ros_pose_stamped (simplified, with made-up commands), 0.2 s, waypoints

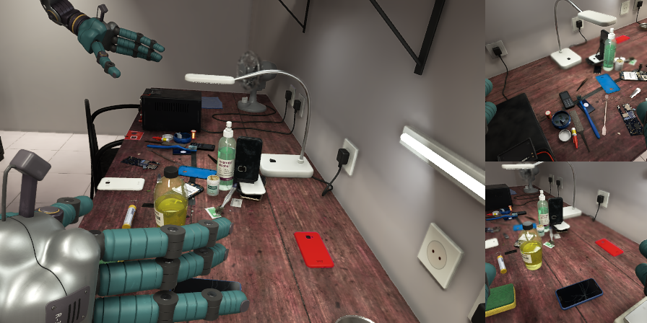R 639 -335 220, 60 75 -29, 78 -62 2, 202, tips 0 -119 232, 37 116 235, 0 116 235, -37 165 206. L 615 573 284, 76 -51 -40, -60 -79 -13, 202, tips 0 120 232, 37 -117 234, 0 -117 234, -37 -162 208. Camera 656 -742 525, 26 86 -43, 97 -25 9
right_pose: {position: {x: 0.6386, y: -0.3347, z: 0.2201}, orientation: {x: -0.721, y: -0.357, z: -0.539, w: 0.250}}
right_gripper: {position: 0.2017}
right_thumb: {thumb_x: 0.0000, thumb_y: -0.1193, thumb_z: 0.2320}
right_index: {index_x: 0.0368, index_y: 0.1163, index_z: 0.2347}
right_middle: {middle_x: 0.0000, middle_y: 0.1163, middle_z: 0.2347}
right_ring: {ring_x: -0.0368, ring_y: 0.1646, ring_z: 0.2063}
left_pose: {position: {x: 0.6149, y: 0.5731, z: 0.2836}, orientation: {x: 0.783, y: -0.300, z: 0.532, w: 0.123}}
left_gripper: {position: 0.2017}
left_thumb: {thumb_x: 0.0000, thumb_y: 0.1197, thumb_z: 0.2318}
left_index: {index_x: 0.0368, index_y: -0.1169, index_z: 0.2345}
left_middle: {middle_x: 0.0000, middle_y: -0.1169, middle_z: 0.2345}
left_ring: {ring_x: -0.0368, ring_y: -0.1619, ring_z: 0.2083}

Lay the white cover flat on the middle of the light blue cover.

right_pose: {position: {x: 0.6386, y: -0.3346, z: 0.2201}, orientation: {x: -0.720, y: -0.358, z: -0.539, w: 0.250}}
right_thumb: {thumb_x: 0.0000, thumb_y: -0.1190, thumb_z: 0.2321}
right_ring: {ring_x: -0.0369, ring_y: 0.1647, ring_z: 0.2066}
left_pose: {position: {x: 0.6146, y: 0.5718, z: 0.2827}, orientation: {x: 0.782, y: -0.300, z: 0.532, w: 0.123}}
left_thumb: {thumb_x: 0.0000, thumb_y: 0.1196, thumb_z: 0.2318}
left_index: {index_x: 0.0369, index_y: -0.1159, index_z: 0.2345}
left_middle: {middle_x: 0.0000, middle_y: -0.1159, middle_z: 0.2345}
left_ring: {ring_x: -0.0369, ring_y: -0.1638, ring_z: 0.2065}
